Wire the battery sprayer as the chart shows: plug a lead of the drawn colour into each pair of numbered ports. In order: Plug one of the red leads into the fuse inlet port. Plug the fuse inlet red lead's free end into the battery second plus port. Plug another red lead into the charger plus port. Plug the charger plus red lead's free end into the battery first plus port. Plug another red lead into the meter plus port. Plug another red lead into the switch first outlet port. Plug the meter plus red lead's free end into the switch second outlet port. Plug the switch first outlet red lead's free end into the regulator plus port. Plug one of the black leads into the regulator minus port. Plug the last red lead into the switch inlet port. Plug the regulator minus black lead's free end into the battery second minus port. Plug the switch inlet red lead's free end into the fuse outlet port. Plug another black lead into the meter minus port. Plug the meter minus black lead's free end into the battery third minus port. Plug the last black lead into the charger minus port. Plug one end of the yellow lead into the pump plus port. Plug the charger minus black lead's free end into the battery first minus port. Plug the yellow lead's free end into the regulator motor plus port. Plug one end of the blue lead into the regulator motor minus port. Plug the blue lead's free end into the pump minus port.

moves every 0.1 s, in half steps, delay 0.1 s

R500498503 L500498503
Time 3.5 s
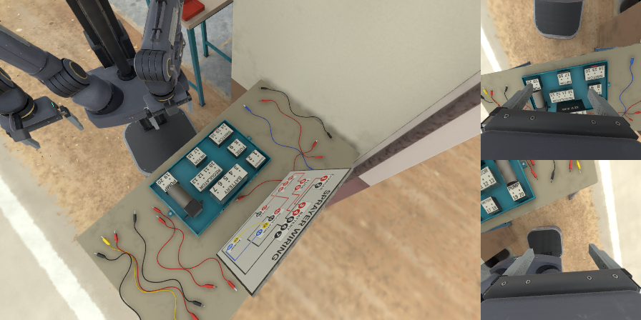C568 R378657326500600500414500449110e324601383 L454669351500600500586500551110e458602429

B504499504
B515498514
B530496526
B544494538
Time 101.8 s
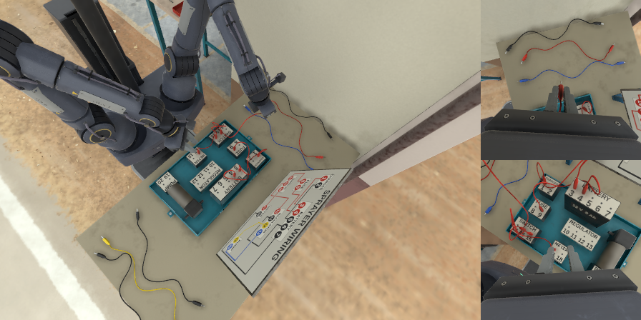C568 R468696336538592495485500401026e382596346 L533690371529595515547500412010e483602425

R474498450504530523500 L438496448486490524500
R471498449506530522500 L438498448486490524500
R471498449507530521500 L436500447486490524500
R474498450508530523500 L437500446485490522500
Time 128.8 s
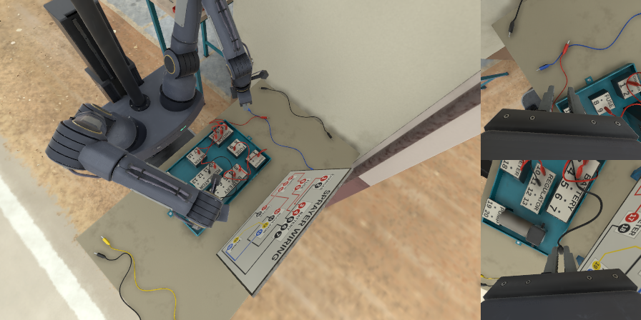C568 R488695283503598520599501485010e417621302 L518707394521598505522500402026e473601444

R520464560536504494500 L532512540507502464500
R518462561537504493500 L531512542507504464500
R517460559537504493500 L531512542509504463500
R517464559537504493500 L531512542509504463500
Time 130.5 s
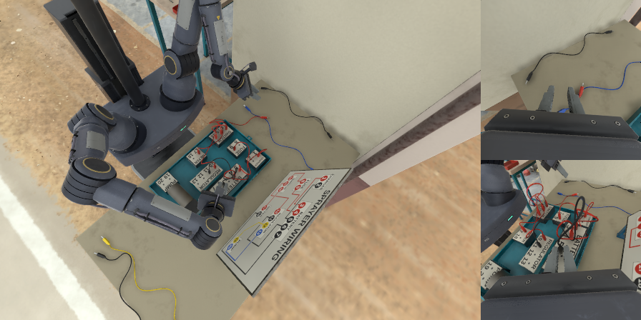C568 R496702305517563576597500478010e418637288 L532713411566574511517500401026e478602440

hold
R496500500502500499500 L503508489499504498500
R496502500 L510518474499510498500
R497506499502500499500 L518532458500520496500
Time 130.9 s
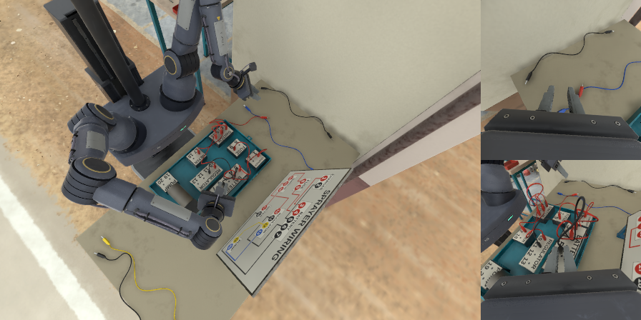C568 R496702305517563576597500478010e417637288 L532715410567573510515500401026e481602437

R498508501e508502502 L523542448501528493500
R498508501 L524550445499532494500e574532428
R499506503 L523550450499530494500e573540438
R498508501 L517546465500522496500
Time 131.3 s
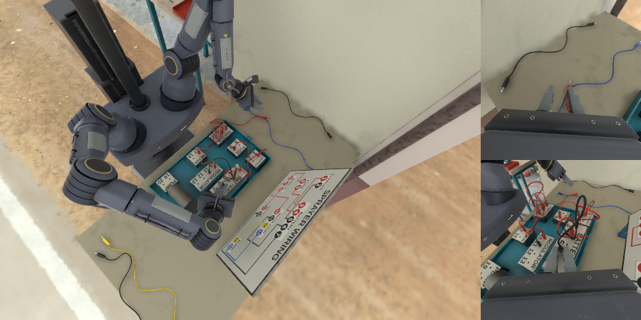C568 R496704305517562576597500478010e418638288 L538724399570571497495500400026e496609423

R498510501 L511536482499512498500
L504520495
hold
hold
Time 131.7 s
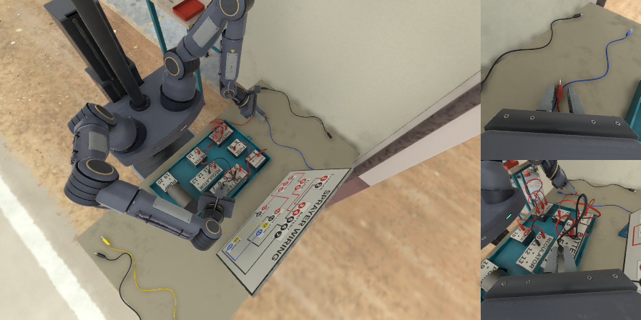C568 R496705305518562576597500478010e418638288 L540730396571570491488500401026e503613420

L498498501
R498500501
R498508501 L502504503501502497500
R497518502 L503508505501502493500
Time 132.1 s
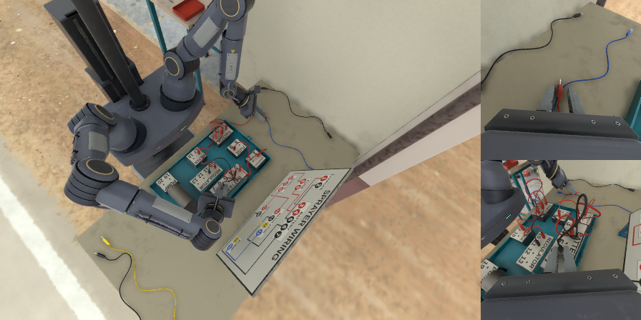C568 R496706305518562576597500478010e419639288 L540731396571569491487500401026e503614419

R497522502 L502512503
R498522501 L498510501
L498506501
hold
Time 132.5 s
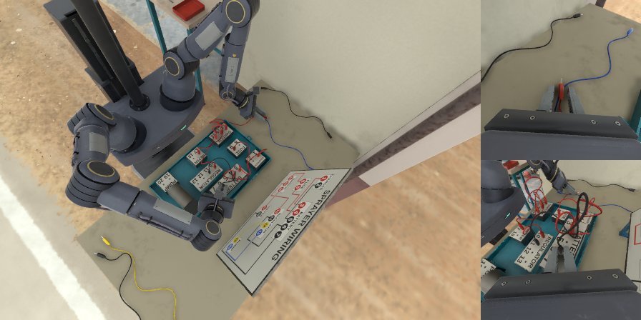C568 R496707305518561577598499478010e419640287 L540733396573568490487500401026e507617417

hold
R498520501497500502500 L500498500500500500474
hold
hold
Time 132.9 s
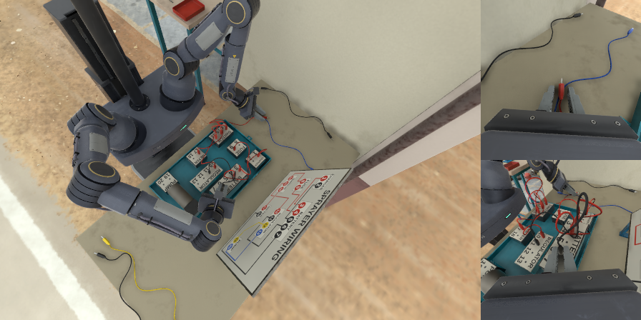C568 R496707305518560578598500478010e419641287 L540733396573568490487500401026e507617417

hold
hold
hold
hold
